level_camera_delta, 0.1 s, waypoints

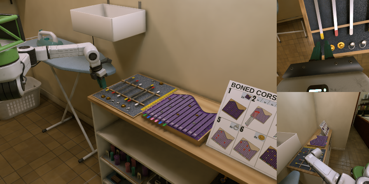R -231 691 1349, 16 97 17, 73 0 -69, 15. Base. Camera 752, -1 48 88, 100 3 0

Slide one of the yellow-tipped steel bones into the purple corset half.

R509519509500500500500 B500500500
